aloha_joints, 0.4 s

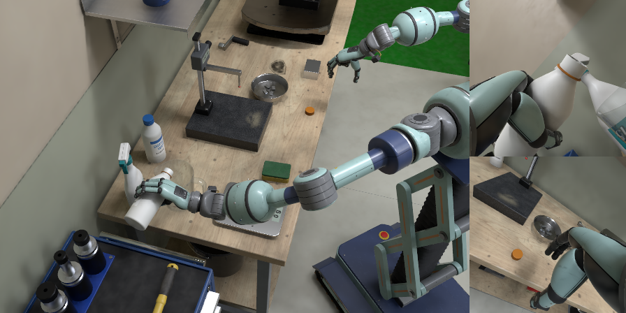R joints 92 15 -92 98 -117 62 -128, 533 103 168, 0 0 -100, 77 64 0, 74, tips 15 2 125, 24 91 125, 7 91 125, -10 40 66. L joints 71 96 -113 64 -48 -47 157, 366 940 182, 45 76 -46, -37 -31 -87, 44, tips 16 -13 123, 20 -70 124, 5 -73 125, -13 -78 121. Torso joints 479. Camera -519 1076 1362, 58 -28 -76, -46 -89 -2
[1.239, 1.670, -1.972, 1.109, -0.829, -0.820, 2.743, 0.46, 0.016, -0.013, 0.123, 0.020, -0.070, 0.124, 0.005, -0.073, 0.125, -0.013, -0.078, 0.121, 1.602, 0.255, -1.610, 1.716, -2.048, 1.086, -2.242, 0.77, 0.015, 0.002, 0.125, 0.024, 0.091, 0.125, 0.007, 0.091, 0.125, -0.010, 0.040, 0.066, 0.479]

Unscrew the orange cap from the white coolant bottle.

[1.238, 1.675, -1.968, 1.114, -0.836, -0.822, 2.732, 0.30, 0.018, -0.053, 0.112, 0.020, -0.044, 0.116, 0.005, -0.060, 0.120, -0.012, -0.072, 0.121, 1.603, 0.256, -1.610, 1.719, -2.048, 1.086, -2.241, 0.78, 0.015, 0.002, 0.125, 0.024, 0.091, 0.125, 0.006, 0.091, 0.125, -0.010, 0.040, 0.066, 0.479]
